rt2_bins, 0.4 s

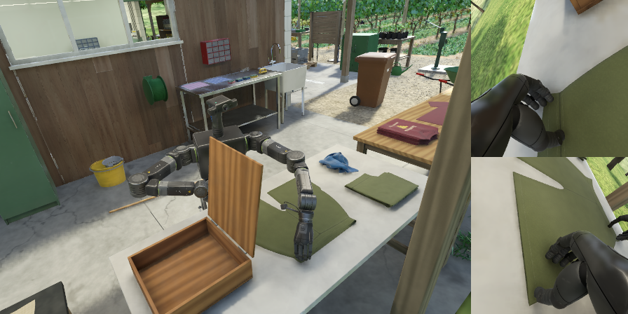R 388 -74 16, 4 0 -100, 29 96 1, 50, tips 15 14 124, 21 79 125, 4 80 125, -12 80 122, -28 82 109. L 735 176 17, 8 7 -99, -76 65 -1, 50, tips 15 -14 124, 21 -79 125, 4 -79 125, -12 -80 122, -28 -82 109. Base. Camera 1528 -271 982, -86 21 -47, 28 96 -9

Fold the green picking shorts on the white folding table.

0 129 132 128 128 128 128 183 128 133 128 128 122 128 128 121 128 128 121 128 128 119 128 125 131 128 128 128 128 157 129 123 128 128 135 128 128 135 128 128 135 128 128 134 128 128 128 128
